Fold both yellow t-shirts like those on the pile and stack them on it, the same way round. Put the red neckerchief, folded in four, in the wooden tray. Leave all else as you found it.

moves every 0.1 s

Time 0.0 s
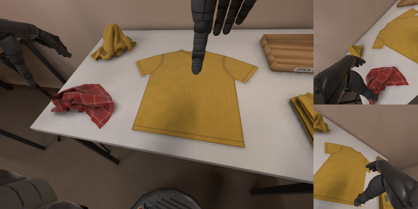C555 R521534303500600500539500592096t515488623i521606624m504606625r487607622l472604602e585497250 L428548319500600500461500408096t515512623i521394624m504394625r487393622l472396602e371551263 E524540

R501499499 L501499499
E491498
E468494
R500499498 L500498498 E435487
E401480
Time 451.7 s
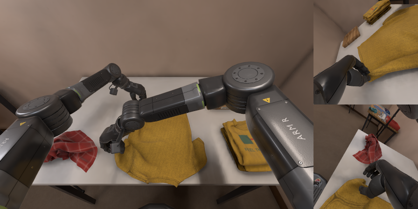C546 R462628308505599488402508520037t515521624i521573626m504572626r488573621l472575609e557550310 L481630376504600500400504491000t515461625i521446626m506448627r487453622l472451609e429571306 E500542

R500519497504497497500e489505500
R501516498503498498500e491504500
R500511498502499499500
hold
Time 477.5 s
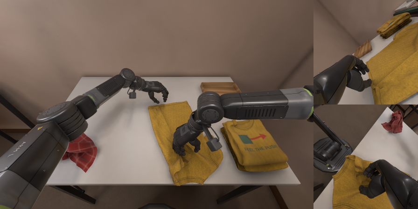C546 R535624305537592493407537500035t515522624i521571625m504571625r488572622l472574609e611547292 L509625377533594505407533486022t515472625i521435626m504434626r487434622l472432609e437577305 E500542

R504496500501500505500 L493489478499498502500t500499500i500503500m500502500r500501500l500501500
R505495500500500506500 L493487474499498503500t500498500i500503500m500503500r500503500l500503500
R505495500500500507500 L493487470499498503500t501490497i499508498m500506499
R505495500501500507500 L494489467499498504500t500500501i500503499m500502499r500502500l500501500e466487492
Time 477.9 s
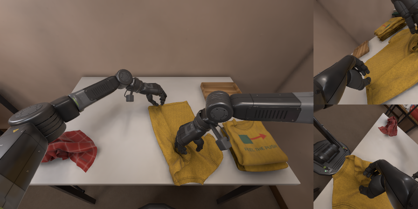C546 R537622306529596494404529500035t515522624i521571625m504571625r488572622l472574609e616548287 L506620366528596505406529483006t516462623i521443625m504440625r487440622l472438609e422576303 E500542

R506496500501500507500 L495491467499497504500t500497499i500503499m500502499r500502500l500501500e470485492
R506496500501500507500 L497494468499498503500t501488496i500507498m500504499r500501500e476486493
R506496501501500507500 L498496468499498503500t500498499i500499500m499500500
R505497501501500506500 L500499468499498503500t501491497i500503499m500502499
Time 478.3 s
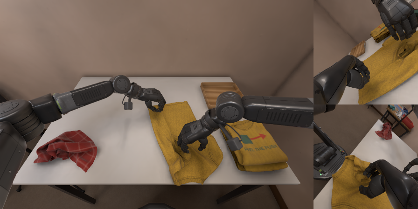C546 R539621307519598495402519500035t515522624i521571625m504571625r488572622l472574609e621550282 L505619353523597505405524479000t516458622i521445624m504442624r487441622l472438609e411570300 E500542

R505497501502500505500 L501500468499498503500t499508503i500495502m500498501
R505497501502501504500 L501502467499499503500
R504497501502501505500 L500503467499499504500m500499501
R504498502502501505500 L501505467499499504500i500499500
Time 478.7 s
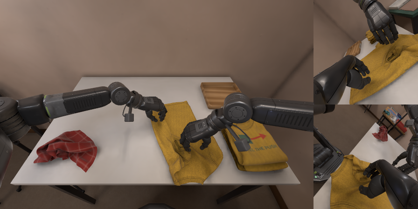C546 R541620308512599498401512501035t515522624i521571625m504571625r488572622l472574609e625551277 L505620340518598504405519477009t515465624i521441626m504441625r487441622l472438609e406566298 E500542

R505498502501501505500 L502507468499498503500e494490498
R504498502501501504500 L502508470499498503500e496492499
R503498502501501504500 L502508474e497495499
R502499501502500503500 L502506480499499502500
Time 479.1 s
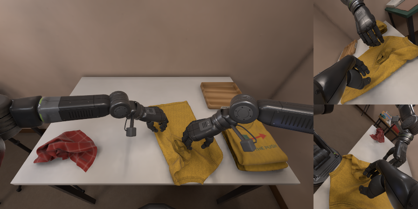C546 R542620309507600499400507503035t515522624i521571625m504571625r488572622l472574609e628552274 L506623330515599504405515474009t515465624i521441625m504441625r487441622l472438609e404562297 E500542

R501499501501500502500 L501505485
hold
L499501496
R500499499
hold
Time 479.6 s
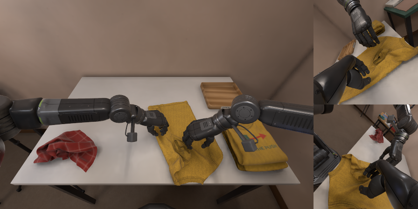C546 R542620309505600499400505503035t515522624i521571625m504571625r488572622l472574609e628553273 L506625326514599503405514474009t515465624i521441625m504441625r487441622l472438609e404563297 E500542

L500499499
R497499500t500504500i500496500m500496500r500496500l500496500
R494500501t500509498i500496499m500498499
R489501503500499501500t500501500i500499500m500499500r500498500l500498500
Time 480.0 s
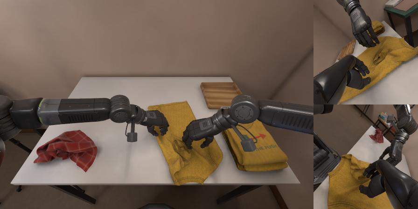C546 R542620310505600499400505503028t515526624i521568625m504569625r488569622l472571609e628553273 L506625326514599503405514474009t515465624i521441625m504441625r487441622l472438609e404563297 E500542

R486502504499498501500t500504500i500499500m500499500r500499500l500499500
R483503505499497501500t501515496i500492498m500495499
R483505506499497500500t500500501i500500501m500500501e485500519
R484508504499497500500t501510497i500494499m500497499
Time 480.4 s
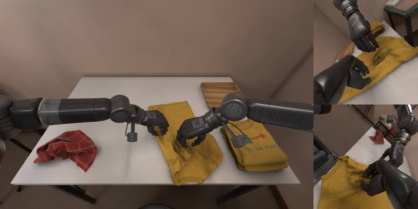C546 R536622312504600498400504499015t516536622i521563624m504566624r488568622l472570609e623554280 L506625326514599503405514474009t515465624i521441625m504441625r487441622l472438609e404563297 E500542

R488509503499497501500t499491503i500504502m500501501
R493511501499498501500
R498512501t499491502i500504501
R500514499
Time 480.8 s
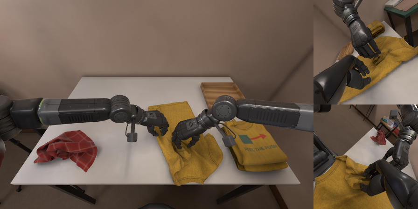C546 R532627313504600497400503496025t515528625i521567626m504567625r488568622l472570609e620556283 L506625326514599503405514474009t515465624i521441625m504441625r487441622l472438609e404563297 E500542

R500515499
R499513499
R500510499
R500506499
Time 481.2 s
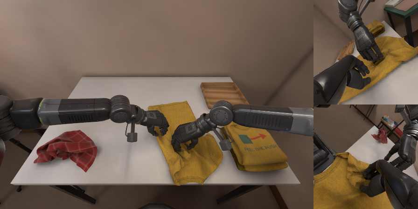C546 R532632313503600497400503496027t515526624i521567626m504567625r488568622l472570609e620559284 L506625326514599503405514474009t515465624i521441625m504441625r487441622l472438609e404563297 E500542

hold
hold
hold
Rt500506500i500494500m500495500r500495500l500495500
hold
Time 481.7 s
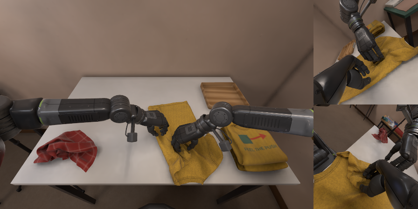C546 R532633313503600497400503496025t515527624i521566626m504567625r488567622l472569609e619559284 L506625326514599503405514474009t515465624i521441625m504441625r487441622l472438609e404563297 E500542

Rt500506500i500494500m500495500r500495500l500495500
Rt500505500i500494500m500495500r500495500l500495500
Rt500504500i500494500m500495500r500495500l500495500
Rt500505500i500494500m500495500r500494500l500495500
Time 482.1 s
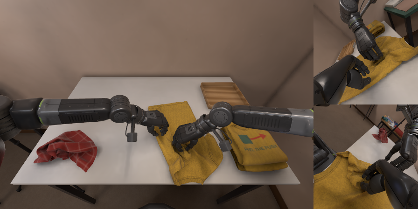C546 R532633313503600497400503496010t515534625i521558626m504560626r488560622l472562609e619559284 L506625326514599503405514474009t515465624i521441625m504441625r487441622l472438609e404563297 E500542

Rt500505500i500493500m500495500r500494500l500495500
Rt500505500i500493500m500495500r500494500l500495500
Rt500505500i500493499m500494500r500494500l500494500
Rt500506500i500493498m500494500r500494500l500494500
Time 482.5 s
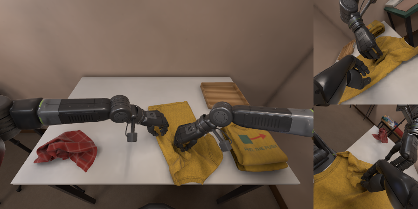C546 R532633313503600497400503496001t515537625i521552626m504554626r487553622l472556609e619559284 L506625326514599503405514474009t515465624i521441625m504441625r487441622l472438609e404563297 E500542

Rt500508499m500494499r500494500l501494500
Rt500507499i500496499m500498499l501495500
Rt502520492i498488495m500496497
Rt504534483i497479491m501492496
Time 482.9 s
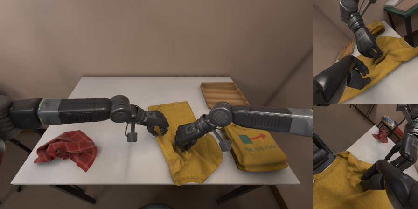C546 R532633313503600497400503496000t514540626i521552626m504549625r487547622l473550609e619559284 L506625326514599503405514474009t515465624i521441625m504441625r487441622l472438609e404563297 E500542

Rt506544474i497473486m501489494
Rt507541475m501491495
hold
Rt507539476
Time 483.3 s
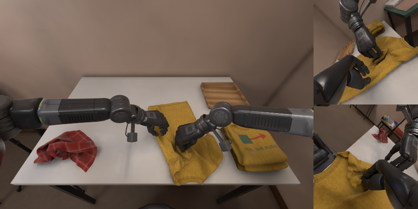C546 R532633313503600497400503496000t514544624i522552626m504546623r487547622l473549609e619559284 L506625326514599503405514474009t515465624i521441625m504441625r487441622l472438609e404563297 E500542

hold
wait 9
R500497499500500501500
R501494499500500503500
R503490499500500504500
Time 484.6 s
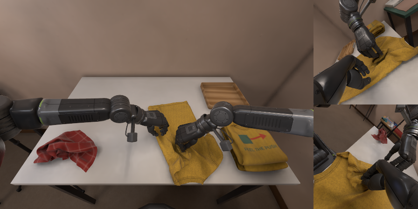C546 R533632313502600497400502496000t513545624i522552626m503546623r487547622l473549609e620560283 L506625326514599503405514474009t515465624i521441625m504441625r487441622l472438609e404563297 E500542

R505488500500500506500
R506488499500500507500
R508490499499500508500
R510493499499500509500
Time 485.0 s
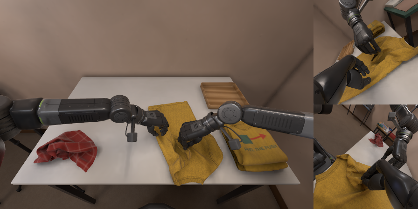C546 R535628313493600496400492496000t513545623i522552626m503546623r487547622l473549609e624560278 L506625326514599503405514474009t515465624i521441625m504441625r487441622l472438609e404563297 E500542

R512496500500500510500
R513497499500500509500
R513497499500500508500
R510498499499500506500
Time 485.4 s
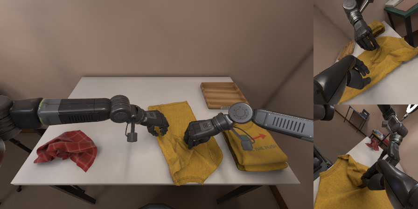C546 R539627313481598496402481496000t513545623i522552626m503546623r487547622l473549609e629563271 L506625326514599503405514474009t515465624i521441625m504441625r487441622l472438609e404563297 E500542

R508499500499500505500
hold
hold
hold
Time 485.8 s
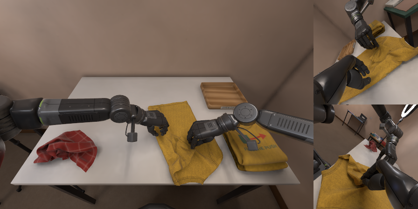C546 R541627313476597495403475496000t513545623i522552626m503546623r487547622l473549609e630565268 L506625326514599503405514474009t515465624i521441625m504441625r487441622l472438609e404563297 E500542

hold
hold
L501499495
L503499491500500501500
L506500486500499502500
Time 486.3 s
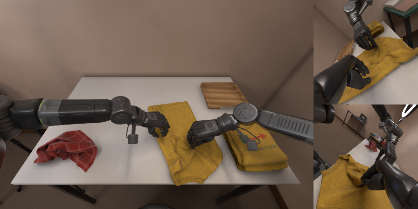C546 R541627313476597495403475496000t513545623i522552626m503546623r487547622l473549609e630565269 L507625324513599503404513474009t515465624i521441625m504441625r487441622l472438609e404563297 E500542

L508501482500499502500
L509503479499499502500
L509504479499499503500
L508506482499498503500
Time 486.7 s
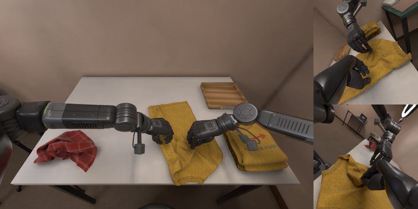C546 R541627313476597495403475496000t513545623i522552626m503546623r487547622l473549609e630565269 L511626316509600502404509472009t515465624i521441625m504441625r487441622l472438609e407565298 E500542

L508508484500498503500
L506511487500499502500
L505513489
L503516492
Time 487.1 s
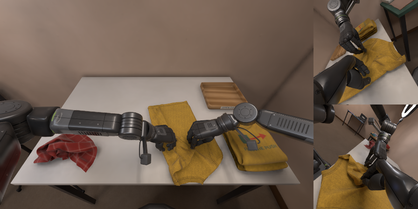C546 R541627313476597495403475496000t513545623i522552626m503546623r487547622l473549609e630565269 L513632312507600502405507471009t515465624i521441625m504441625r487441622l472438609e410569299 E500542

L502516494
L501514496
L500511497
hold
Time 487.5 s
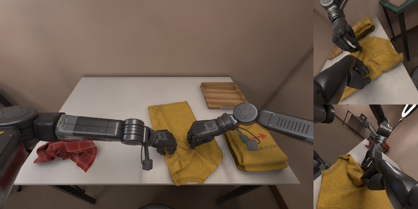C546 R541627313476597495403475496000t513545623i522552626m503546623r487547622l473549609e630565269 L514637311507600502405507471009t515465625i521441625m504441625r487441622l472438609e411574299 E500542

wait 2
L499500499
L498500499
R499500499500500501500 L496500499
R498500499500500502500 L492499499500501500500e495493500
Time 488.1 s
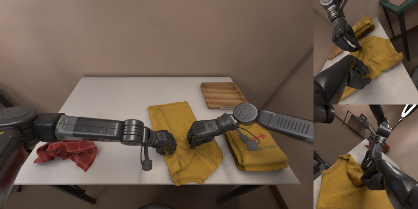C546 R541627313476597495403475496000t513545623i522552626m503546623r487547622l473549609e630565269 L514637311507600502405507471009t515465624i521441625m504441625r487441622l472438609e410574298 E500542

R497501499500500504500e500501500 L489499500500503500500
R496501499500500505500 L486499500500503500500
R495502499500500505500 L484499499500503500500
R494503498500501505500 L483499499500504500500
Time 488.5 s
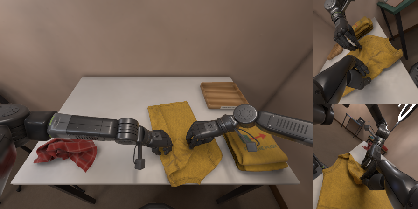C546 R540627313469595495405469496000t513546623i522552626m503546623r487547622l473549609e630566268 L509637311507600502404507474009t515465624i521441625m504441625r487441622l472438609e406570297 E500542

R493503498500501505500 L483499499500504500500m499500501
R492503498500501505500 L482500499500504500500
R490503498500502505500 L482500499500504500500
R489503497500502504500 L482499500500504500500m500501500
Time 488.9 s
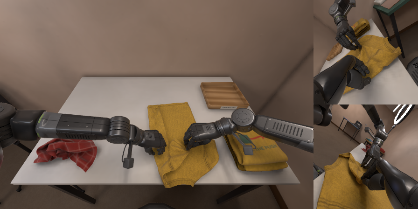C546 R537629313463593495407463498000t513546623i522552626m503546624r487547622l473549609e629569268 L502637310507600502402507480009t515465625i521441625m503441626r487441622l472438609e401567295 E500542

R487504496500502504500 L483499500500504500500m501501499
R486504496501502504500 L483500499500504500500
R485504496500502505500 L483500499500503500500
R485504496500502504500 L483499499499503500500
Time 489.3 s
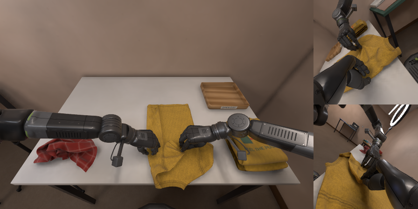C546 R531631311457590497410457500000t513546623i522552626m503546624r487547622l473549609e628572268 L495637311507600501401507485009t515465625i521441625m504441625r487441622l472438609e397563292 E500542

R485504496500502504500 L485499499500503500500
R487503496500502503500 L488499500500503500500
R490502497500501502500 L491500499
R494501498501501501500 L494499499
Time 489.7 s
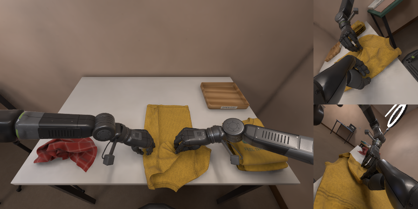C546 R526632310453588498412453503000t513546623i522552626m503546624r487547622l473549609e627575269 L490637311507600501401508489009t515465625i521441625m504441625r487441622l472438609e394562289 E500542

L497500499
hold
hold
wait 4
L499500500
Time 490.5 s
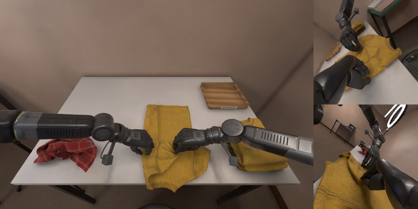C546 R525633310453588498412453503000t513546623i522552626m503546624r487547622l473549609e627576269 L490637311507600501401507489009t515465625i521441625m504441625r487441622l472438609e393562289 E500542

Lm499500501
hold
hold
hold
R500498499499500499500 L500498499t500501500i500499500m500498500r500499500l500499500
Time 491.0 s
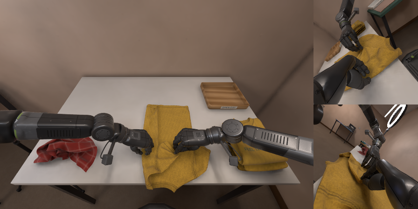C546 R525633310453588498412453503000t513546623i522552626m503546624r487547622l473549609e627576269 L490637311507600501401507489009t515465625i521441625m503441626r487441622l472438609e393562289 E500542

R501498499499500498500t506527485i497481491m501497498r499504500l498504501 L500496499t500507500i500493500m500492500r500493500l500494500
R501498500500500497500t503503496i499500498m500510501r500511501l497513501 L499494500t500509500i500489500m501488499r500491500l500491500
R501498500501500496500t502481501i499516499m500520502r499520501l499522500 L500493500500501500500i500492500m501491500l500493500
R501498499500500496500t502473502i499519500r500522501l500519500 L500493499m500497500
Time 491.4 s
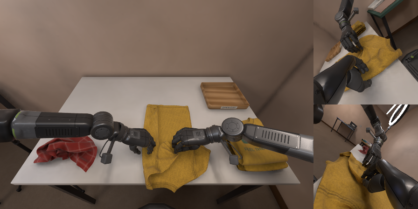C546 R526632310457590498410457503006t514539623i522560625m503560625r487561623l471565610e627574270 L490635311507600501401507489027t515473625i521432625m504431625r487432622l472430609e393561289 E500542

R501498499500500497500t503472503i498520499m501515501r501514499l501511499e500490505 L500494499m500501500
R501498499500500497500t501487501i499509500m501509500r501507499l501506499e500491505 L500494499i500501500e500494500
R501498499500500497500t500498500i499502500l501503499 L500494499
R501498499500500497500 L500494499
